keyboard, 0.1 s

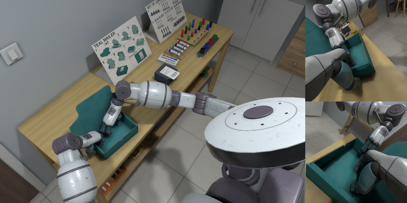R -204 1115 684, -10 99 5, -56 -1 -83, 44, tips 21 26 154, 30 90 154, 6 90 154. L -275 1106 544, 0 100 0, -52 0 -85, 25, tips 20 -39 152, 29 -82 154, 6 -87 153. Base. Camera 1920, 2 79 62, 100 -2 0

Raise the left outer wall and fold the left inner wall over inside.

R> z3 thumb 0 -1 0 L> a1 r1 z9 middle 0 1 0
